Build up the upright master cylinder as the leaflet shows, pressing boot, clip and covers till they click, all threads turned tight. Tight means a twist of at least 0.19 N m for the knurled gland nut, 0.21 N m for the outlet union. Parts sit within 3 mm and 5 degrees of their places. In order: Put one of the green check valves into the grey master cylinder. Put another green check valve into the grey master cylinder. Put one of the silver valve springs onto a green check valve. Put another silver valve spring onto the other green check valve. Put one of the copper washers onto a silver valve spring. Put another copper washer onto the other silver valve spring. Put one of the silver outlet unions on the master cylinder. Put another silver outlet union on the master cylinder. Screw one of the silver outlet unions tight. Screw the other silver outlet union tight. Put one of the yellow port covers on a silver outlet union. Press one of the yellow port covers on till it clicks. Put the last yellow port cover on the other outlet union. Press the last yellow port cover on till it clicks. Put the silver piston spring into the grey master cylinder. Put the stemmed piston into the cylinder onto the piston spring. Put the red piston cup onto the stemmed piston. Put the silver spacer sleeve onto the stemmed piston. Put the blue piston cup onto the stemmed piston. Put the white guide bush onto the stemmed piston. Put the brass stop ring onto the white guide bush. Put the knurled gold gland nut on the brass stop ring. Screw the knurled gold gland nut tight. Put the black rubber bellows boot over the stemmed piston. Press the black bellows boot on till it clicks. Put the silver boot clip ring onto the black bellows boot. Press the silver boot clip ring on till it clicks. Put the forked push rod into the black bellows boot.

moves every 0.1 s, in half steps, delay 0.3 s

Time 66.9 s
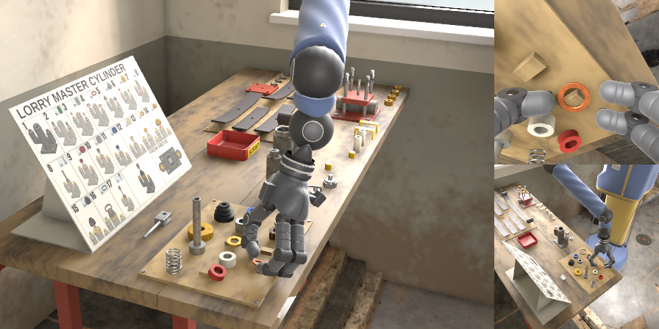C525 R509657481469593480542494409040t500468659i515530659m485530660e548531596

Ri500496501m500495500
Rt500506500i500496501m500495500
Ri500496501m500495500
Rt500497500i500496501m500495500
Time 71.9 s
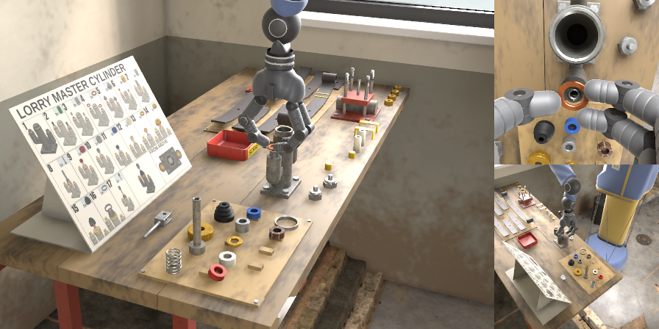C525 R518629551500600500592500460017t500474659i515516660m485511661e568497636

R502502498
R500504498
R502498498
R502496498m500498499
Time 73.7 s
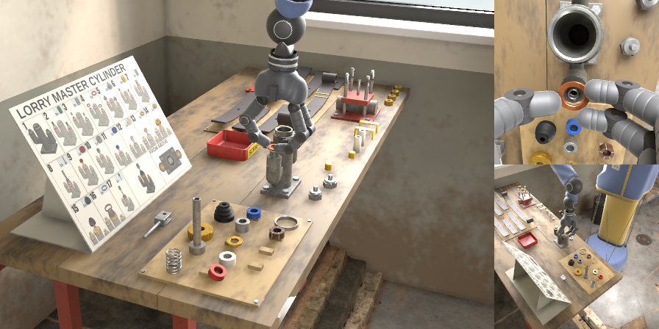C525 R518630551497600502591504460017t500474659i515516660m485511661e568496635

R503504496
R503506496
R502496498m500498499
hold
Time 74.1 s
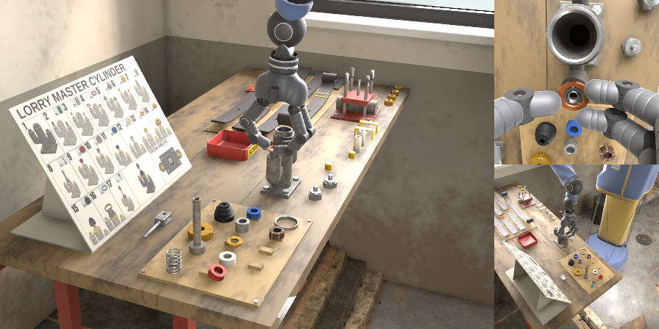C525 R518631551496600502591505460017t500474659i515516660m485511661e568497635

hold
hold
hold
hold
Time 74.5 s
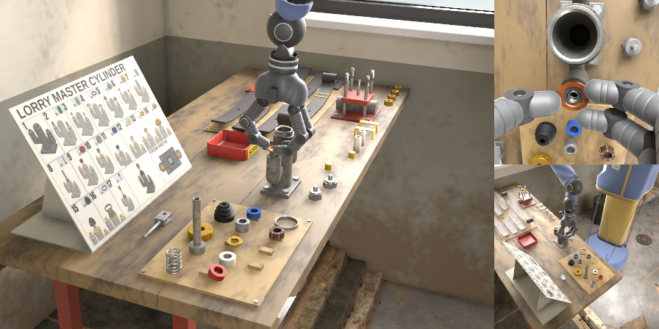C525 R518631551496600502591505460017t500474659i515516660m485511660e568497635

R503492496m500499500
R503488496
R500488498
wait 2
R502498498
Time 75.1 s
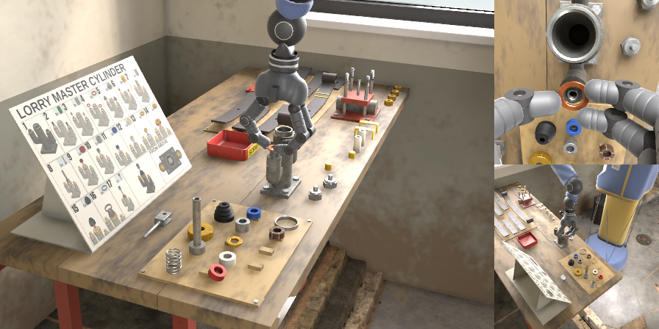C525 R518630551496600502591504460017t500474659i515516660m485511661e568496635

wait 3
R501498496
R501500496
R503502496
R502502498
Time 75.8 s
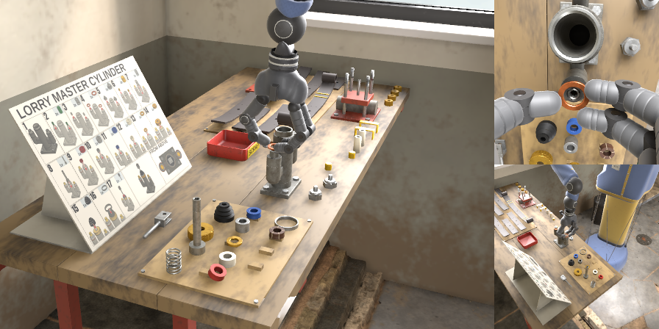C525 R518629551496600502591504460017t500474659i515516660m485511661e568496635

R502502498
R502504498
R502504498
R502504498
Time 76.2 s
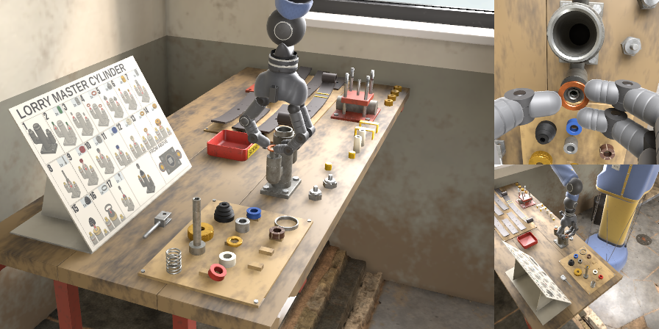C525 R518630551496600502591504460017t500474659i515516660m485511661e568497635

R502506498
R502508498
R502508498
R502506498
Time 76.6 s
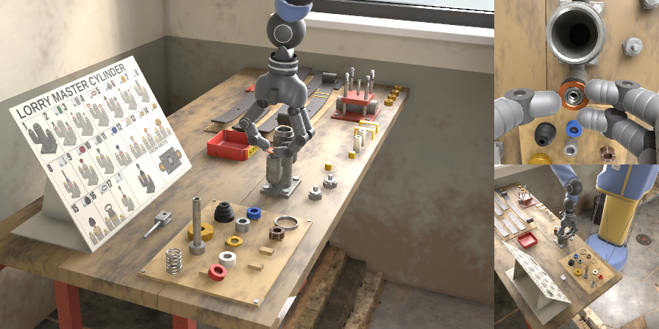C525 R518631551496600502591504460017t500474659i515516660m485511661e567498635

hold
hold
hold
Rt500501499i500498499
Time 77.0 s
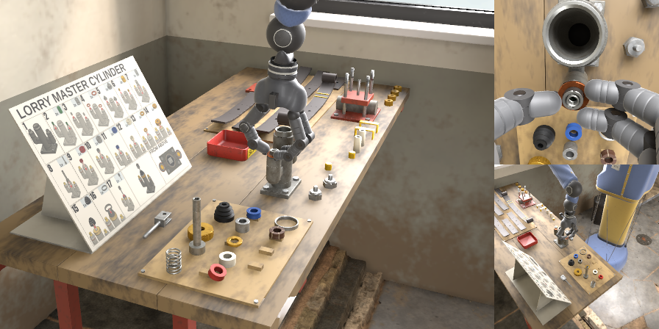C525 R518634551496600502591504460017t500474659i515516660m485511661e567499634

Rt500500499i500500501m500500501
Rt500498500i500502500m500502500
Rt500497500i500503500m500503500
Rt500496500i500505499m500505499
Rt500498500i500504500m500504500
Rt500502500i500503500m500505500
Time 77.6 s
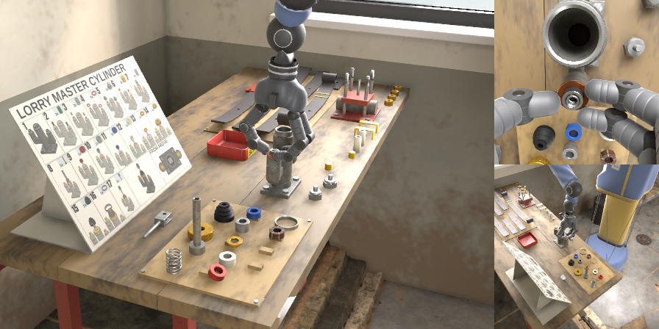C525 R518634551496600502591504460019t500473659i515517660m485512661e567499634

Rt500504500m500507500
Rt500504500i500501500
Rt500503500
Rt500502500
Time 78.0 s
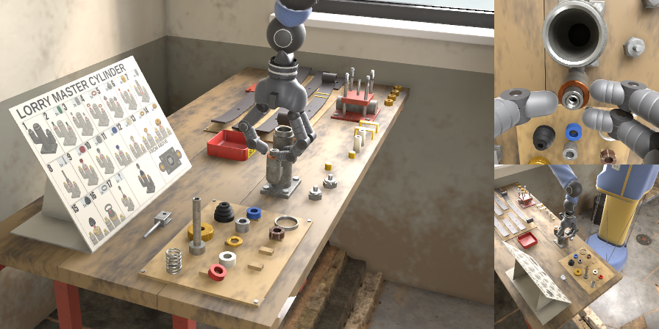C525 R518634551496600502591504460025t500472659i515522660m485517661e567499634

hold
hold
R506468499500504500500t500492501i500508500m500508500
R515442505500508500500t500490501i500509500m500509499
R542434517498514500500t500492499e533466536
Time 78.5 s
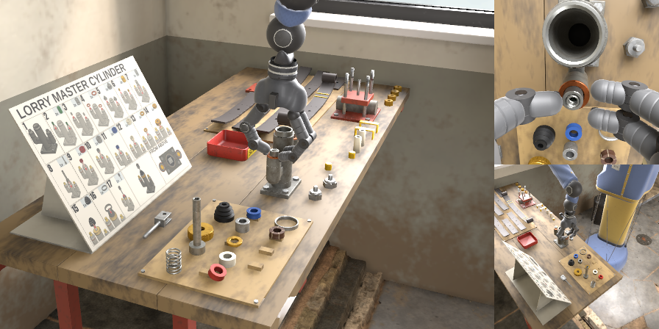C525 R518634551496600502591504460025t500475659i515522660m485522661e567499634

R568446529498518498500t500498499e540472551
R581458537498518498500m500501500e543482560
R587472540498518498500e544492564
R589488541498520498500e542500564
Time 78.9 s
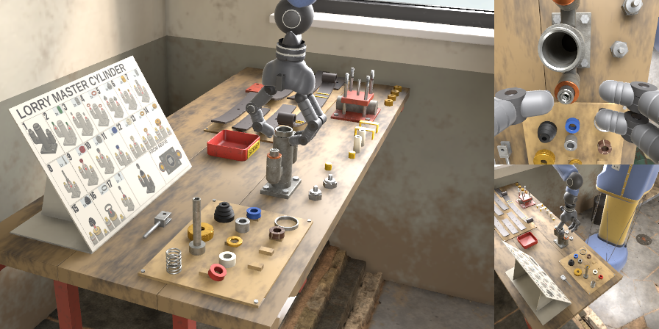C525 R524623554496600502588504453042t500466659i515530660m485530660e571494639

R585504538500520498500
R564538529500520498500
R540572515499520496500
R519590507499518496500e478562509
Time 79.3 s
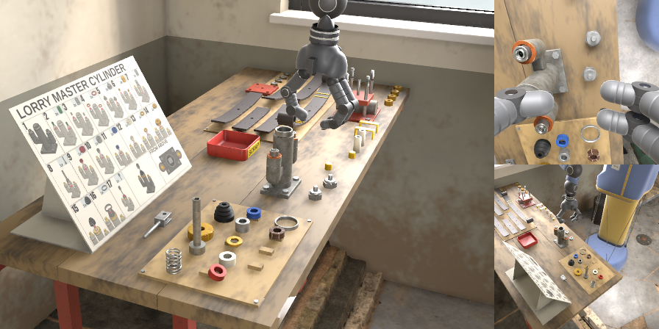C525 R542619563497600501581503441041t500467659i515531660m485531660e581490652

R506592501500518498500e474558500
R505580497500516500500e476558498
R504568499500512500500e482554501
R504552499498508500500e488542500
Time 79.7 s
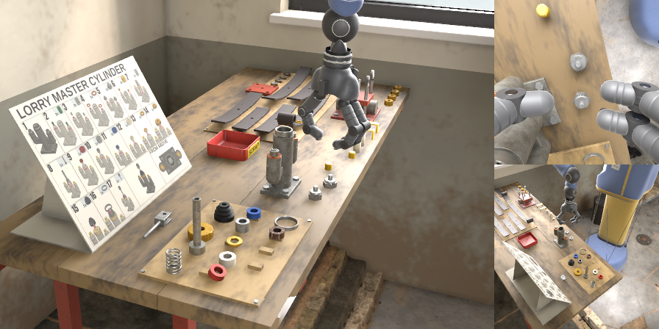C525 R549634566499600500571501430041t500467659i515531660m485531660e581499657

R502540498498506500500
R502520498
hold
R502498498
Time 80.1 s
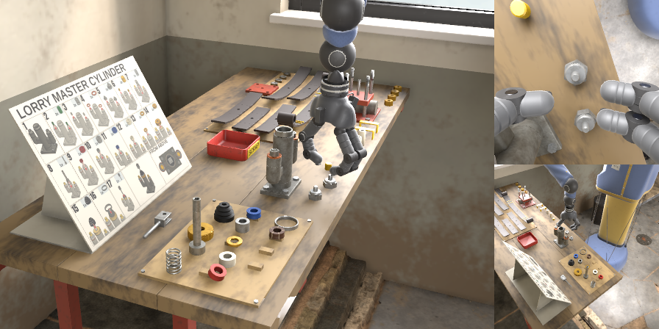C525 R550649566500600500565500424041t500467659i515531660m485531660e576510656

hold
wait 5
R507512505
R512526512502502500500
R514534512
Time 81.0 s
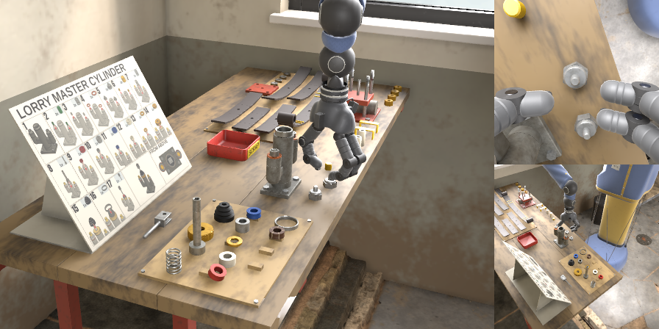C525 R550650566500600499565500424041t500467659i515531660m485531660e575512656

R511530508500502500500
R508524503
R504520501
R502512498
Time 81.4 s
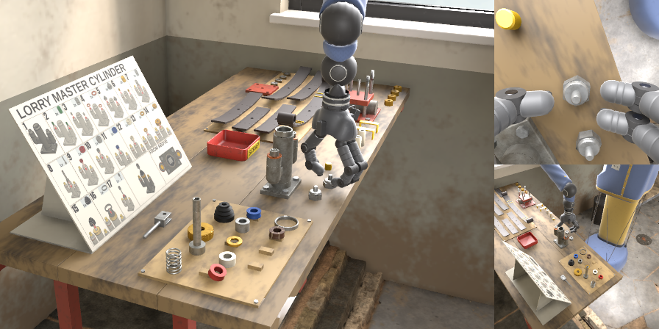C525 R551656568500600500564500423041t500467659i515531660m485531660e575515657

hold
hold
Rt500506500i500495500m500496501
hold
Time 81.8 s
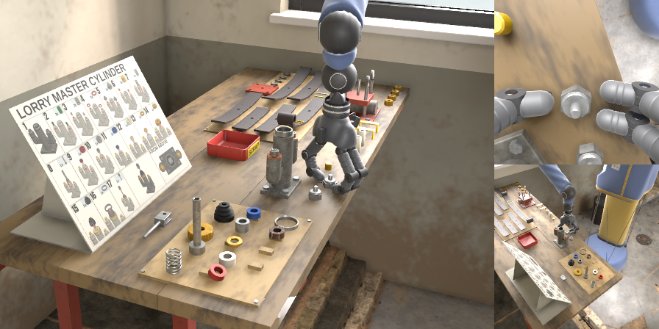C525 R552660569500600500563500423041t500467659i515531660m485531659e575519658

Rm500496500
Rt500503500i500495500m500496500
Rm500496500
Rt500502500i500496501m500496501
Rt500503500i500496501m500496501
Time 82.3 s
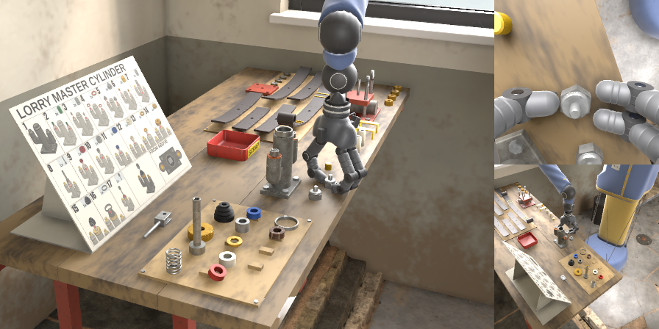C525 R552660569500600500564499423032t500473658i515526660m485527659e575519658

Rt500503500i500495500m500496501
Rt500504500i500495500m500495500
Rt500499500i500500499m500495500
Rt500501498i500499499m500499499
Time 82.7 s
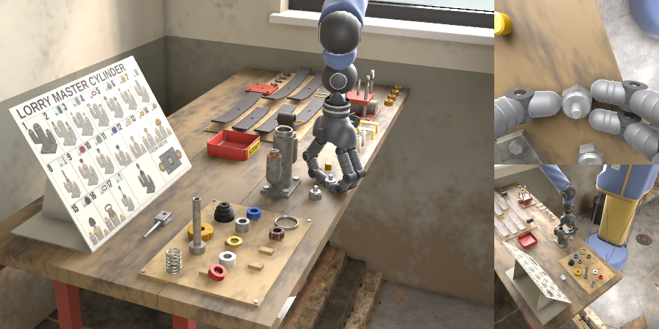C525 R552660569500600500563500423025t500475659i515522660m485523660e575519658

Rt500504497i500497498m500498498
Rt500507497i500495498m500497498
Rt500504499i500497499m500498499
Rm500497499
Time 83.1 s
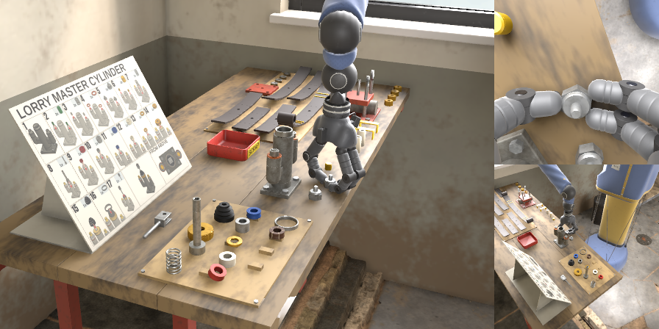C525 R552660569500600500563500423022t500475659i515520660m485520660e575519658

Ri500497499
hold
hold
R500474498500496500500e507482505
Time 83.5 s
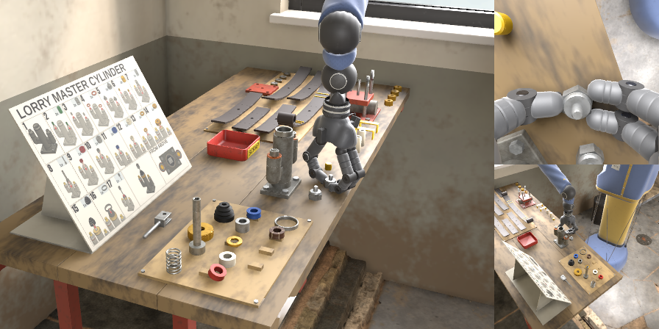C525 R552660569500600500563500423021t500477658i515519660m485521659e575519658

R500446498500490500500e515462508
R501418496500484502500e523446510
R502402498500476500500t500504499i500496499m500496499e529436511
R496390499500472500500t500505498m500495498
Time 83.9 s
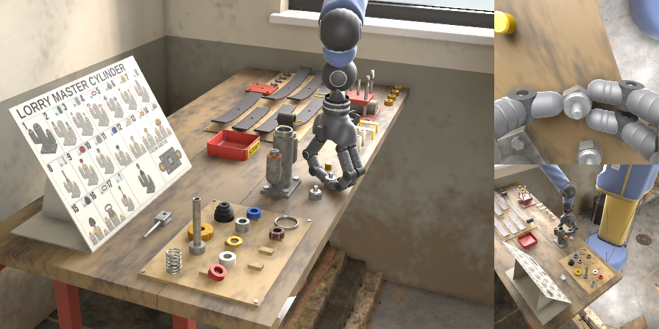C525 R552657569500600499565499424021t500477658i515519660m485521659e575518658

R487392504500472498500i500495498
R461416516502472498500t500505498
R433444528502470498500t500506498m500494498e517470507
R424476534500474498500e506488499
